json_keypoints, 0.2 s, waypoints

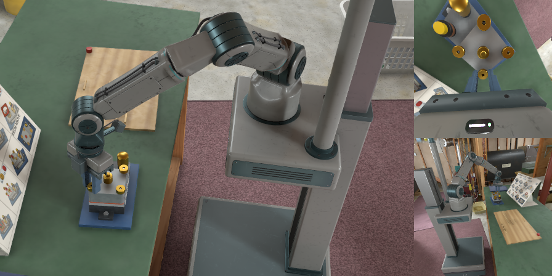R 493 368 107, 0 1 -100, -83 56 1, 22. Base. Camera 195 1416 1286, 2 -73 -68, -99 -10 8
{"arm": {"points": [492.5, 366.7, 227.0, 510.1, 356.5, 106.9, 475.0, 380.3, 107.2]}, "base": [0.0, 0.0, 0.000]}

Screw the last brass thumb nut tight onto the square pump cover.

{"arm": {"points": [493.7, 367.4, 224.0, 501.2, 363.7, 103.9, 484.5, 375.3, 104.2]}}
